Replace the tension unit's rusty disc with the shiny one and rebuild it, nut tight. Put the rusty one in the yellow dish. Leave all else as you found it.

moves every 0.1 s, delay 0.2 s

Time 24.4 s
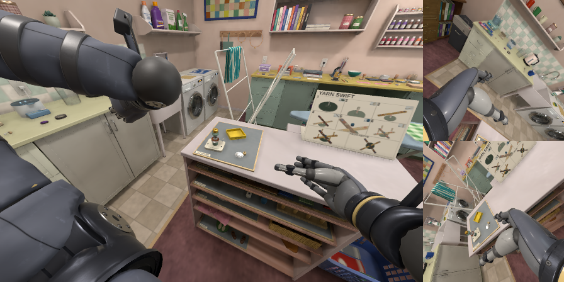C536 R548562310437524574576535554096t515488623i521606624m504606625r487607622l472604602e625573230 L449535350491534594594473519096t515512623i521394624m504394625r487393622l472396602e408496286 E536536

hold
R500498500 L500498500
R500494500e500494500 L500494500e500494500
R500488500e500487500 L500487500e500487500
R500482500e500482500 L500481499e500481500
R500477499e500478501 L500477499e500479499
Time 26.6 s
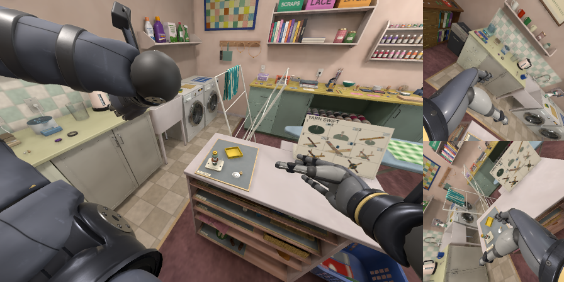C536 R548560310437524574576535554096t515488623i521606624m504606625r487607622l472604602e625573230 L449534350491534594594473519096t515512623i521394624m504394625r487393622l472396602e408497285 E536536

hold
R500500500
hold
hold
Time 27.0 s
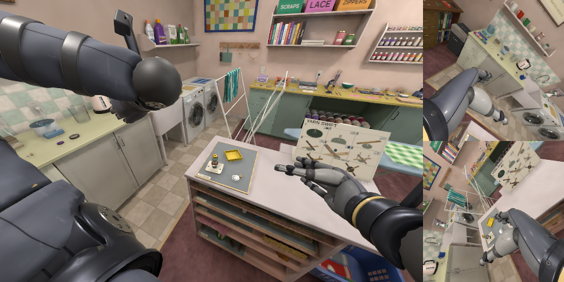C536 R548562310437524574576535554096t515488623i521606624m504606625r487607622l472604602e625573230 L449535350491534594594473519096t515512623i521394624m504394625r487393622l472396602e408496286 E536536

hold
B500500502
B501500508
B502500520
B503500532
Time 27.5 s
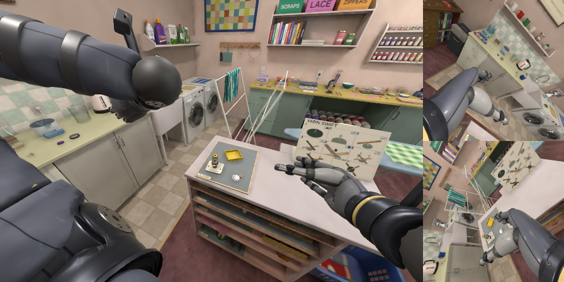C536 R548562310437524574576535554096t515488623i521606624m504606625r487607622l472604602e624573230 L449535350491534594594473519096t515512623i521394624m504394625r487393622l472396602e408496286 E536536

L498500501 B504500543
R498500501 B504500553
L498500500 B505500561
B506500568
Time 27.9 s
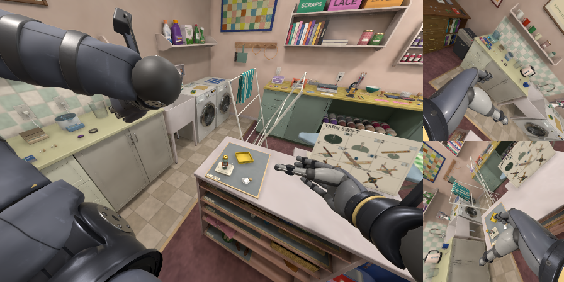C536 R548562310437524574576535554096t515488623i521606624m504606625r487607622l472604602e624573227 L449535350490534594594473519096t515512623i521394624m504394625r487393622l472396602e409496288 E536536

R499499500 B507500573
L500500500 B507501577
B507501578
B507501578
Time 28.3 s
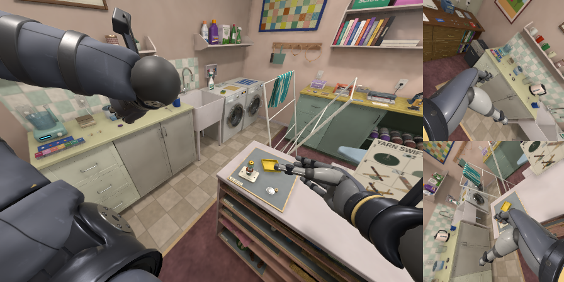C536 R548561310437524574576535554096t515488623i521606624m504606625r487607622l472604602e624573226 L449535350491534594594473519096t515512623i521394624m504394625r487393622l472396602e409496288 E536536

B507501576
B507501573
B506500567
B505500560
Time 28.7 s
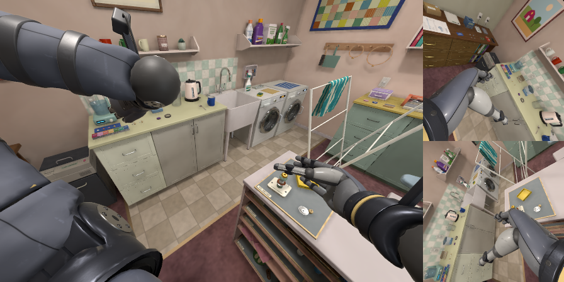C536 R548561310437524574576535554096t515488623i521606624m504606625r487607622l472604602e624573226 L449535350491534594594473519096t515512623i521394624m504394625r487393622l472396602e409496288 E536536

B504500552
B504500543
R501500499 L501500499 B503500532
B502500520
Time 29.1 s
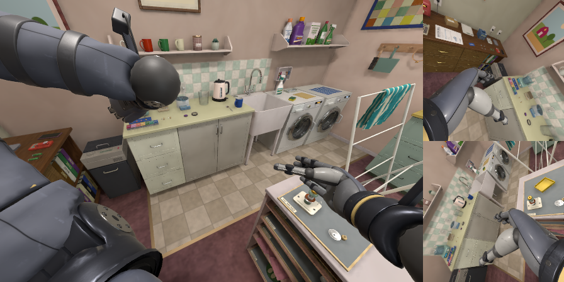C536 R548561310437524574576535554096t515488623i521606624m504606625r487607622l472604602e624573228 L449535350491534594594473519096t515512623i521394624m504394625r487393622l472396602e408496287 E536536

L502499500 B501500509
L502499500
R501500499
hold
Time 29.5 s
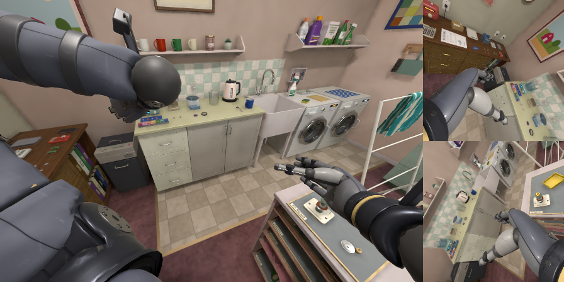C536 R548562310437524574576535554096t515488623i521606624m504606625r487607622l472604602e624573230 L449535350491534594594473519096t515512623i521394624m504394625r487393622l472396602e408496286 E536536

hold
hold
E494500
E473502
E442505
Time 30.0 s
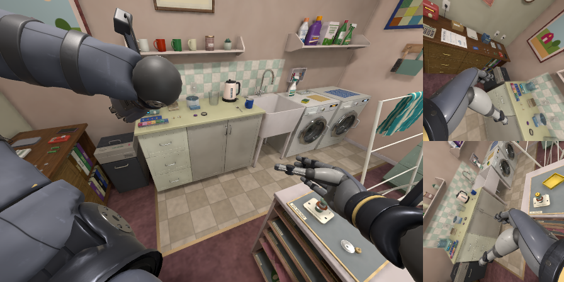C536 R548562310437524574576535554096t515488623i521606624m504606625r487607622l472604602e625573230 L449535350491534594594473519096t515512623i521394624m504394625r487393622l472396602e408496286 E536536

E408508
E382509
E368510
E369510
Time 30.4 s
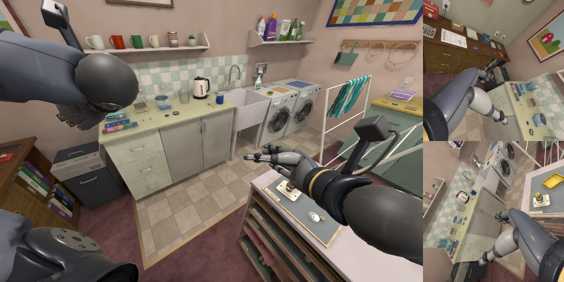C537 R526561320420524555560535572096t515488623i521606624m504606625r487607622l472604602e620573262 L420535333467534588586473543096t515512623i521394624m504394625r487393622l472396602e396495260 E521537

E385509
E415507
E450504
hold
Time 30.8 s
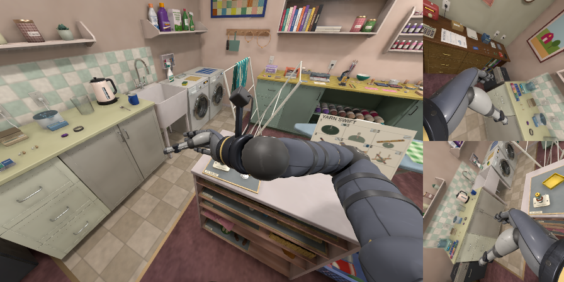C540 R475560320403524506514535592096t515488623i521606624m504606625r487607622l472604602e585572319 L378534276426534558552473581096t515512623i521394624m504394625r487393622l472396602e394494202 E490539

hold
hold
hold
hold
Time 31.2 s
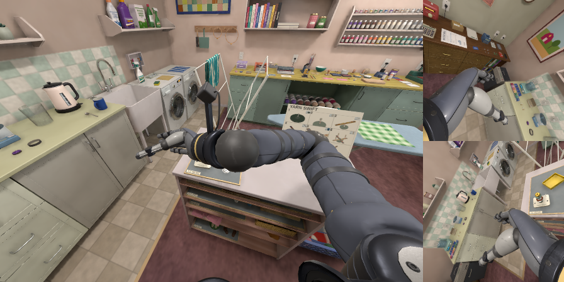C540 R464560316403524494503535594096t515488623i521606624m504606625r487607622l472604602e574572328 L373534261420534549541473587096t515512623i521394624m504394625r487393622l472396602e398494190 E483540

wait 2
Ri499500500m500490500r500497501
Ri497500500m500466493r500476499l501488505
Ri495500500m501445471r501442481l505457504
Ri495500500m502450457r502439455l507437481
Rm502472461r502460450l505449457
Rm501491479l503476457
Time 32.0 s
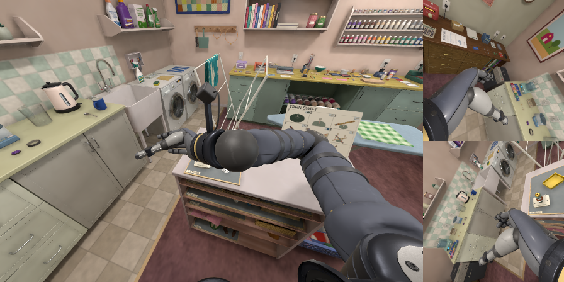C540 R464560316403524494503535594086t515488623i518605624m504572617r487579620l473589608e574572328 L373534261420534549541473587096t515512623i521394624m504394625r487393622l472396602e398494189 E483540

Rm501498492r501499488
Rm500499494r501500497l501501491
Rr501500498
Rm500500497r500500498l500501497
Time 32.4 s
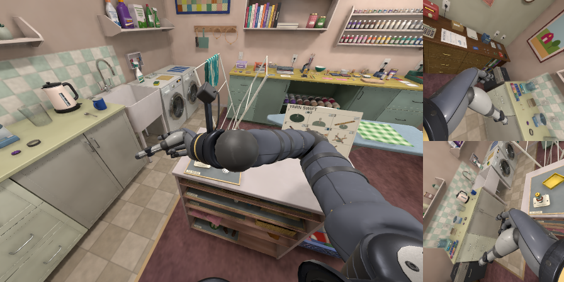C540 R464560316403524494503535594072t515488623i515605624m506544579r490539571l478538564e574572328 L373534261420534549541473587096t515512623i521394624m504394625r487393622l472396602e398494189 E483540

Rr500500498
Rr500500498
hold
R500500499
R498501497498499501500r500501499
R496502494495497502500
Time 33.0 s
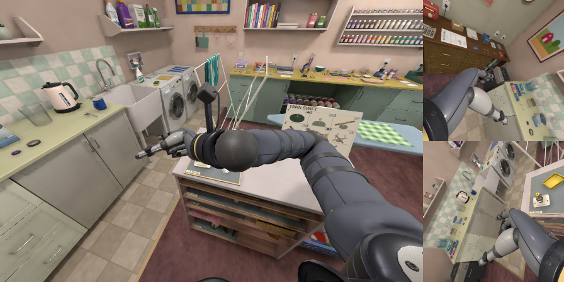C540 R464560316403524494503535594072t515488623i515605624m506543574r490539568l479539560e574572328 L373534261420534549541473587096t515512623i521394624m504394625r487393622l472396602e398494189 E483540

R494502491492495503500e500501499
R492502488489493504500e502499499
R490502484486492505500e502501500
R490501480483491506500e499503499
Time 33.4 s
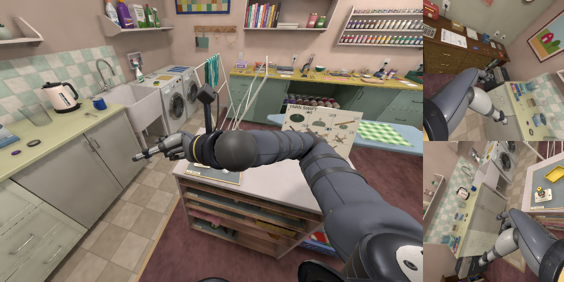C540 R462561313403521489498542591072t515488623i515605624m506543574r490540567l479539560e574573328 L373534261420534549541473587096t515512623i521394624m504394625r487393622l472396602e398494189 E483540

R489499477480490507500e499504499
R489496475477489508500e500504499
R490493473473488509500e500505498
R491488473469488510500e499506498
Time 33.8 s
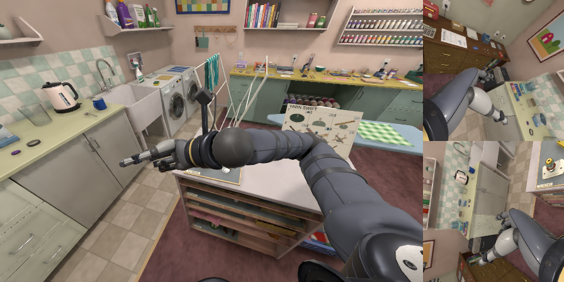C540 R458560304404507472483562577072t515488623i515605624m506543574r490540567l479539560e574574328 L373533261420534549541473587096t515512623i521394624m504394625r487393622l472396602e398494189 E483540

R493482475466488511500e500506498
R495476478462488511500e502506499
R497471483459489512500e501507498
R499466490456490513500e501508498
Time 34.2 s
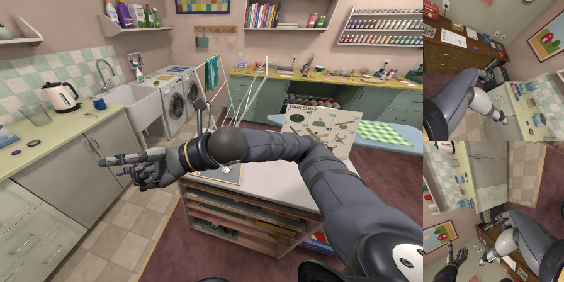C540 R454554292411478459462584538072t515488623i515605624m506543574r490540567l479539560e573576328 L373534261420534549541473587096t515512623i521394624m504394625r487393622l472396602e398494189 E483540

R502462499453490513500e500509497
R504459509451491513500e501508498
R505459521449493514500e500508498
R507463533448494515500e499510497
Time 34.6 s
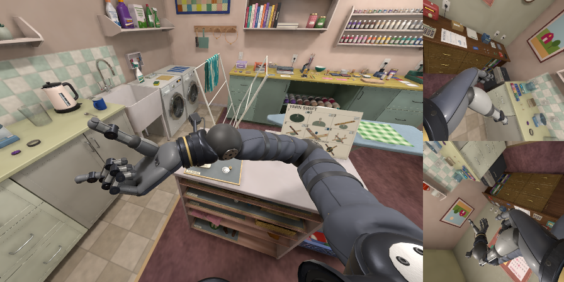C540 R454538288425440475445579474072t515488623i515605624m506543574r490540567l479539560e573579327 L373534261420534549541473587096t515512623i521394624m504394625r487393622l472396602e398494189 E483540

R508469545447495515500e500510497
R510477556446497515500e499510496
R512487564445498516500e499511496
R513499570446500516500e499511496
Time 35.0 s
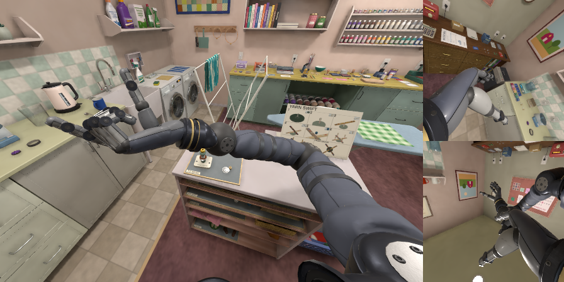C540 R457521304440424524439525425072t515488623i515605624m506543574r490540567l479539560e573582326 L373533261420534549541473587096t515512623i521394624m504394625r487393622l472396602e398494189 E483540

R514511572447503516500e499510497
R516523571448505515500e499509497
R518536567450507515500e499509497
R519545561452509515500e499508497
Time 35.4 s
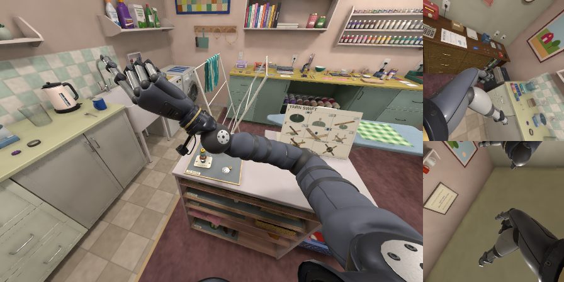C540 R463521335454454576442450435072t515488623i515605624m506543574r490540567l479539560e573586324 L373534261420534549541473587096t515512623i521394624m504394625r487393622l472396602e398494190 E483540

R520553554454511514500e498507497
R521558545457513512500e498507497
R522560535460514510500e499507497
R522560525463514508500e499506498
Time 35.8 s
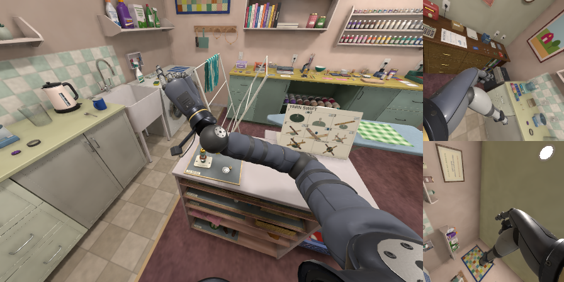C540 R472542363469510594454411494072t515488623i515605624m506543574r490540567l479539560e573590323 L373534261420534549541473587096t515512623i521394624m504394625r487393622l472396602e398494189 E483540

R522558516466515507500e499506498
R522554509469515505500e498505498
R521549504473514504500e499504498
R519544500476513503500e499505498
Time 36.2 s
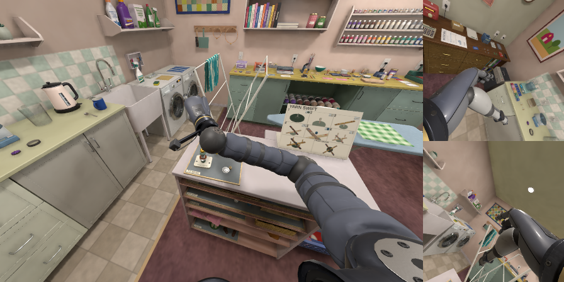C540 R482569374483557580471419551072t515488623i515605624m506543574r490540567l479539560e573592322 L373534261420534549541473587096t515512623i521394624m504394625r487393622l472396602e398494189 E483540

R517537497480512501500e499503499
R515530494483510500500e499501499
R512524494486509500500e499501500
R510518495490507500500e499503499
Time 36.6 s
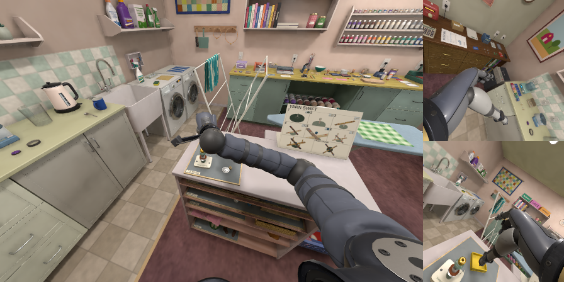C540 R490590374493582557487442581072t515488623i515605624m506543574r490540567l479539560e573594321 L373534261420534549541473587096t515512623i521394624m504394625r487393622l472396602e398494189 E483540

R507513496493505499500e499501500
R504507497496502499500
hold
R500500500
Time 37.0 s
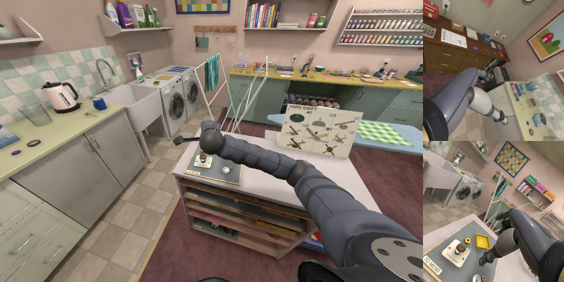C540 R495599371498590543496457590072t515488623i515605624m506543574r490540567l479539560e573595320 L373534261420534549541473587096t515512623i521394624m504394625r487393622l472396602e398494189 E483540

hold
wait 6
Lt517491502i501493497m500497500
Lt548461497i502480490m500484497r499493498l499498499
Lt560431479i504471482m500471491r498479491l496494496
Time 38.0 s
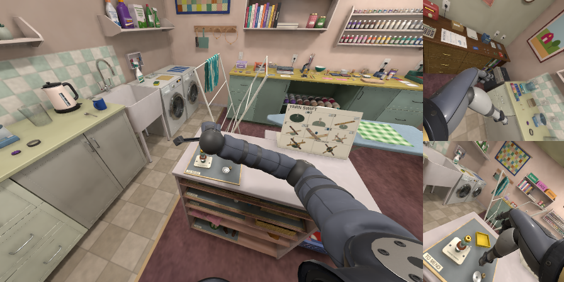C540 R495599371499590543496457590072t515488623i515605624m506543574r490540567l479539560e573595320 L373534261420534549541473587096t515512623i521394624m504394625r487393622l472396602e398494189 E483540

Lt539411459i505469476m500462481r496474486l492488490
Lt500419455m500470481r496472481l490486487
Lt482448469m500484488l492487486
Lt483477487i501497496r499494495l495493493
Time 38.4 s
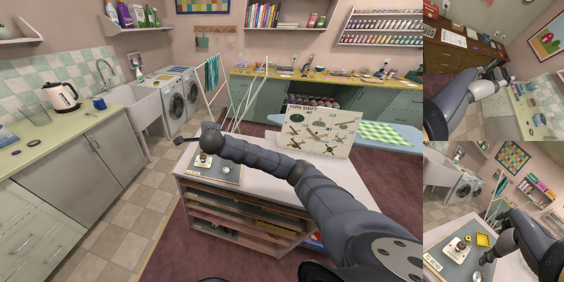C540 R495599371499590543496457590072t515488623i515605624m506543574r490540567l479539560e573595320 L373534261420534549541473587058t580435597i525364605m504359613r485371611l467389598e398494189 E483540

Lt490495499i501499499m501509507r500502502
Lt493505509i502508507m501549522r501530518l500506505
Lt488513515i503517513m501597501r505580510l506544517
Lt480519516i502520514m501597459r507599470l515577496
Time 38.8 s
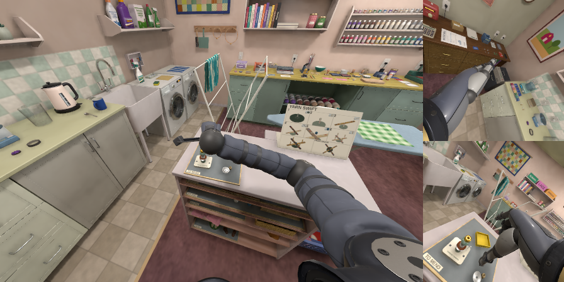C540 R495599371499590543496457590072t515488623i515605624m506543574r490540567l479539560e573595320 L373534261420534549541473587026t559399577i527361603m504355610r483361604l461380589e398494189 E483540

Lt478517513i501516510m501561442r506572443l516573462
Lt483509504i500508504r503527449l518537450
Lt492503500l507505467
Lt498502499i500501500m500500493l500500490
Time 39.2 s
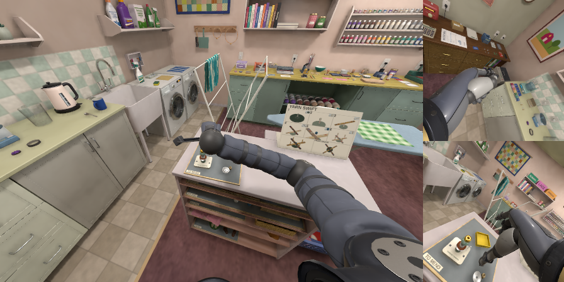C540 R495599371499590543496457590072t515488623i515605624m506543574r490540567l479539560e573595320 L373534261420534549541473587000t537418595i529386621m505460575r490464574l478462576e398494189 E483540

Lr500499495l500499496
Ll500500498
Li501497498
Lt500501500i501497498
